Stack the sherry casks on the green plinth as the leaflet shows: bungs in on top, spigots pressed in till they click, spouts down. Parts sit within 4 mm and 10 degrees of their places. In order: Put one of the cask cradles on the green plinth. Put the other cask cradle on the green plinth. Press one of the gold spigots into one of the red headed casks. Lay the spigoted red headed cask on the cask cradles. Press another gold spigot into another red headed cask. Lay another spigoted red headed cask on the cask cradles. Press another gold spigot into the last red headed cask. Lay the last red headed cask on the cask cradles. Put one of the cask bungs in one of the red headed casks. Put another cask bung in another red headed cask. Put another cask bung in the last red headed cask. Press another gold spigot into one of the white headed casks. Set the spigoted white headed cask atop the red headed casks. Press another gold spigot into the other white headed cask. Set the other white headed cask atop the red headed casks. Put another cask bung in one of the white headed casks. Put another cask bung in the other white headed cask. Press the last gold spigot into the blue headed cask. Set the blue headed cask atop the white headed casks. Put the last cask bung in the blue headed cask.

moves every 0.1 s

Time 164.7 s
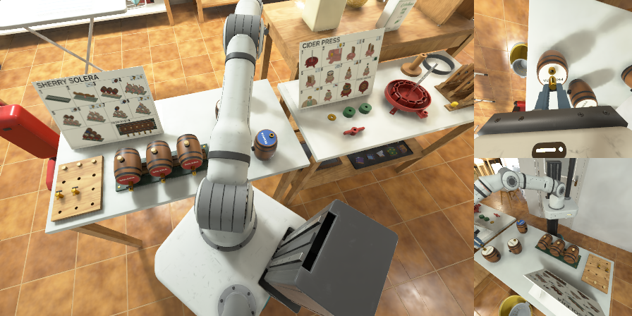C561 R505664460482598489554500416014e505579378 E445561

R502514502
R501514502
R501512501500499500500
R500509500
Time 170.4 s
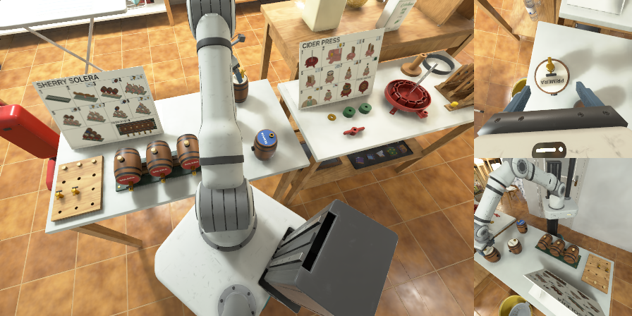C561 R498672455531593518553499415097e486561370 E445561

R488501493511499483500
R490499495510499485500
R492499497509500487500
R494499498507500491500
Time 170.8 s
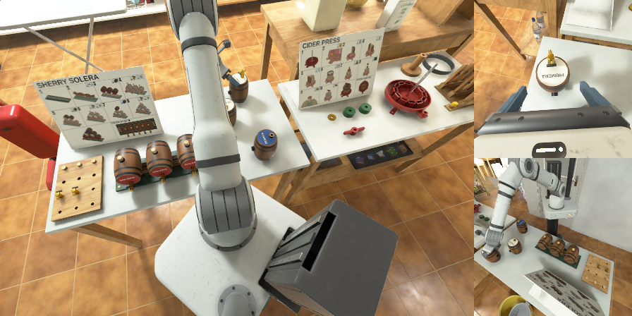C561 R493672453549581531554500416108e477560368 E445561

R496499499505500495500
hold
R500499500501500499500
hold
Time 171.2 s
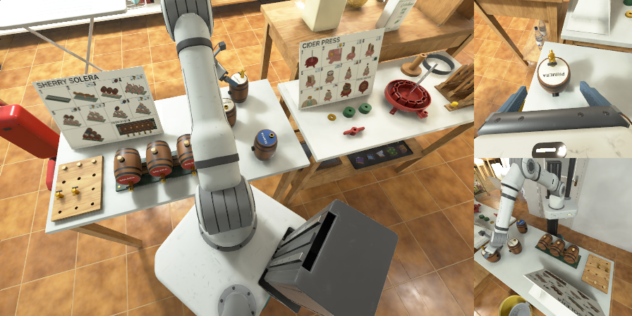C561 R492672452553577535554501416108e475560367 E445561

hold
hold
R502503500
R503507501499500500500
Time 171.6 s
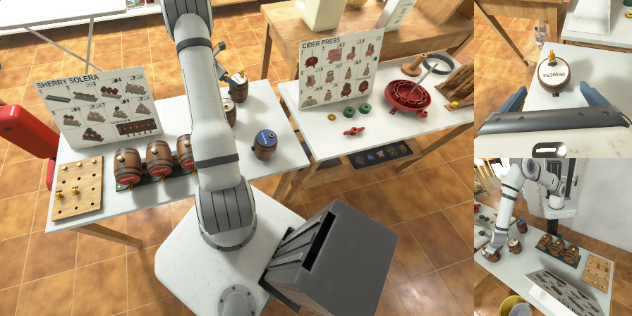C561 R492672452553577535554501416108e475561368 E445561

R506513502
R508518504500500499500
R512523506500500499500
R513524508
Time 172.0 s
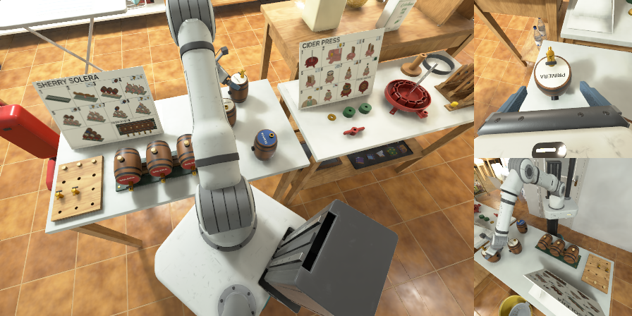C561 R496679454554577534554500416108e476566371 E445561

R515524508
R515522508
R514519508
R510515507
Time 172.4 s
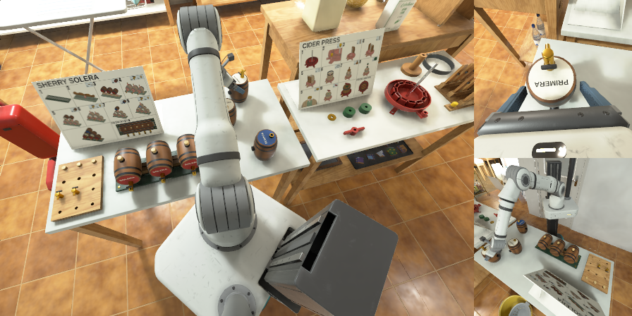C561 R501688457554577534554499416108e479574375 E445561

R507510504
R504505503
R502502501
hold
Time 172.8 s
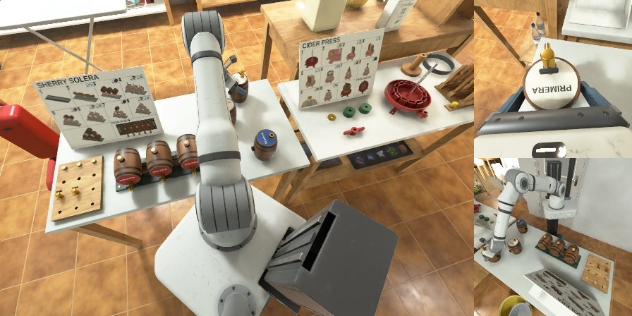C561 R503691459554577534554500416108e480577376 E445561

hold
R500500500500500500460
R500500500500500500460
R500500500500500500460
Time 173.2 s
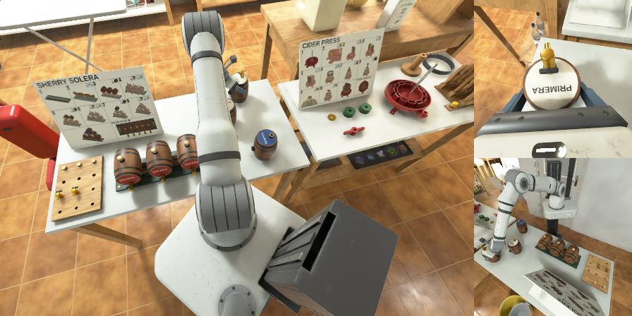C561 R503692459554577534554500416098e480577376 E445561

R500499500500500500460
R500499500500500500490
R500499500500500500490
R500499500500500500490
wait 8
R500496499
R500493499
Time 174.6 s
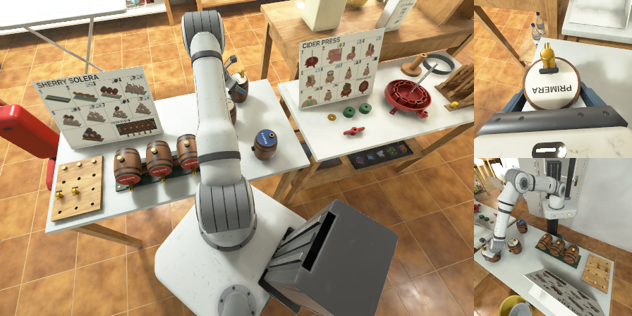C561 R503691458554577534554500416098e480577376 E445561

R500483500
R501475500
R500466500
R500466499
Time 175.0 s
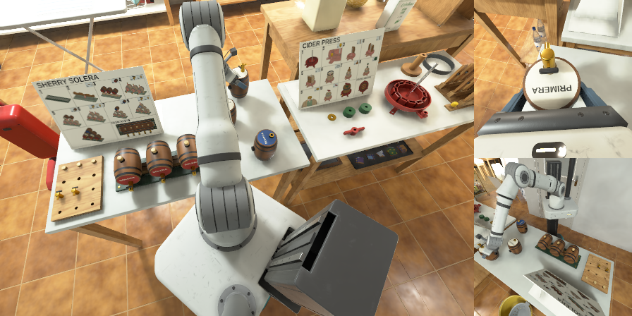C561 R504681458554577534554500416098e481570374 E445561

R499472500
R500482500
R500491500
hold
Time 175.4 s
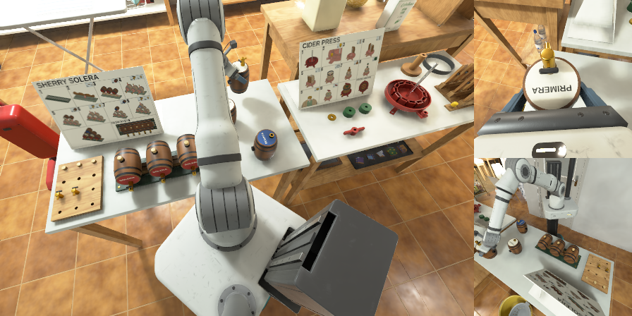C561 R504675458554577534554500416098e481565371 E445561

hold
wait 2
R500498500500500499500
B492500500
B479500500
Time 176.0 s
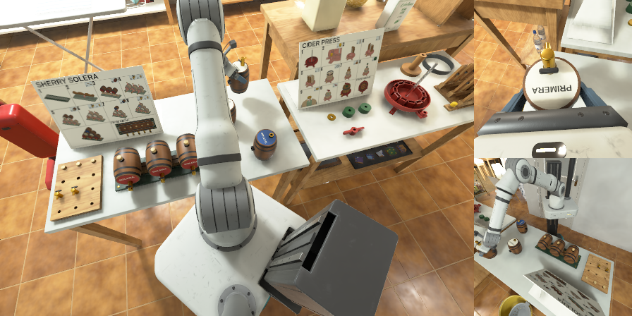C561 R504675458555577534554499416098e481565371 E445561

R502498498 B468500500
B466500501
B471500501
B484500501
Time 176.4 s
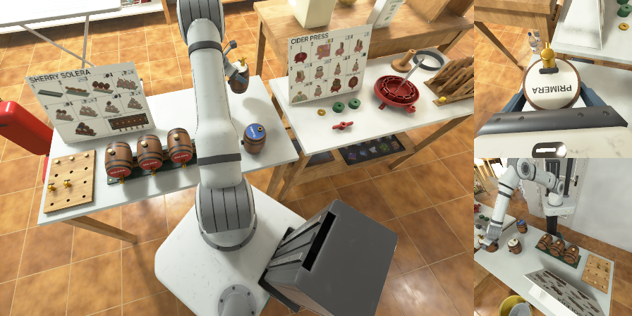C561 R503675459554577534554499416098e480565372 E445561

hold
hold
hold
hold
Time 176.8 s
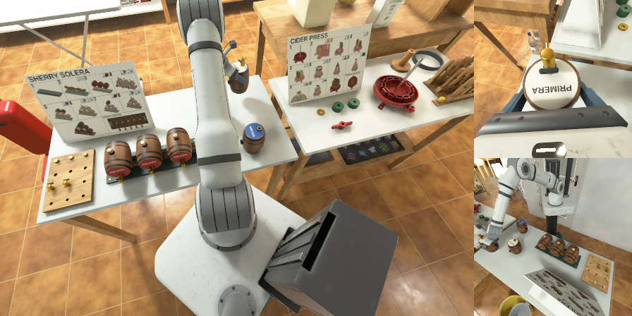C561 R503675459554577534554499416098e481565371 E445561

hold
hold
R498494497 B500500500
R495488493500499500500
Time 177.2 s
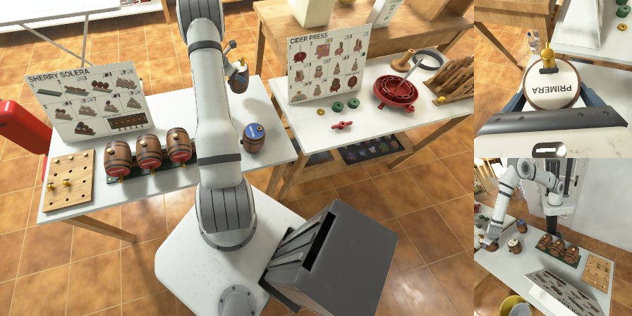C561 R503674458554577534554499416098e481565371 E445561

R489477486500498500500
R484469479500497500500
R479460471499496499500
R475456464499494499500
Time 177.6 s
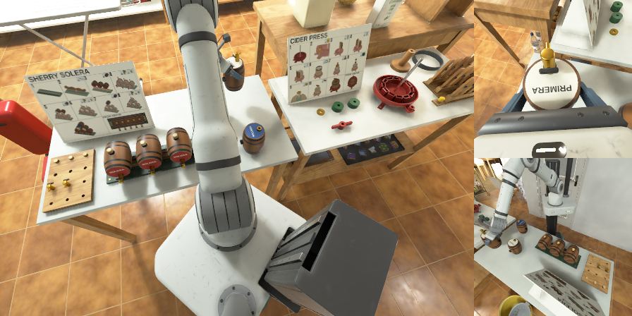C561 R497664451553577536557499418098e479553363 E445561

R472457460499493499500
R470461457499493500500
R468468455499494502500
R466476453499496505500
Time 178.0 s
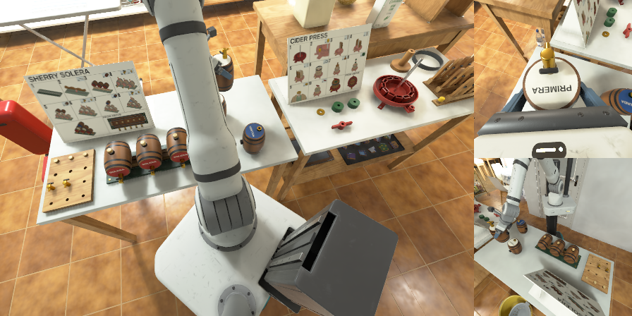C561 R484647432548578540566499425098e475536347 E445561

R462487451498499509500
R458495451498502514500
R454502451498505518500
R452506452498507520500
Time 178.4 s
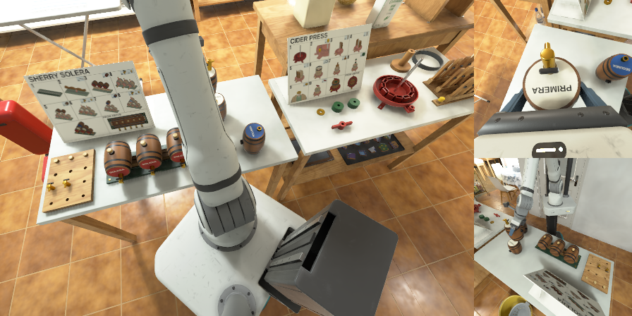C561 R469645415535586538563508423098e473527333 E445561

R450508452497510522500
R449509453497512523500
R448508454497513524500
R448507454497515524500
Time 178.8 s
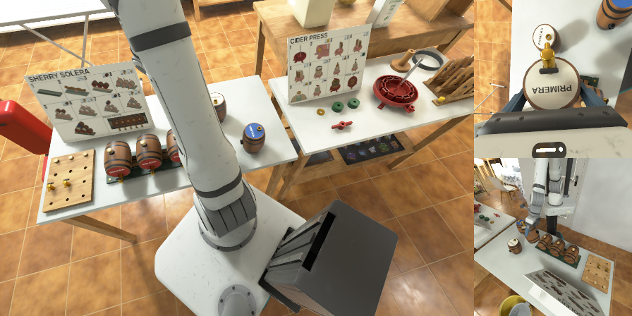C561 R446649394509595530542524413098e471523324 E445561

R447506455496518525500
R446505456496520525500
R445504458496523526500
R446502460496525526500
